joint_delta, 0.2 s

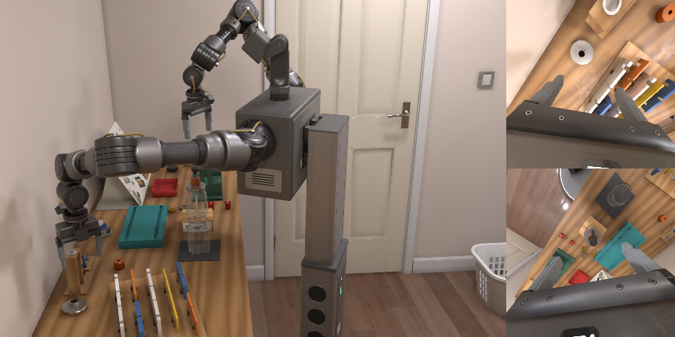R joints 145 14 -126 124 -43 36 -148, 397 -118 393, -4 2 -100, 25 97 1, 110. L joints 110 57 -129 94 -68 10 89, 498 488 180, 0 0 -100, -59 -81 0, 95. Torso joints 852. Base. Camera -464 1656 1016, 32 -87 -37, -94 -34 -1

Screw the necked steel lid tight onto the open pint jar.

R441578494503441476588500 L406480536422540482395500 T499 B500500500
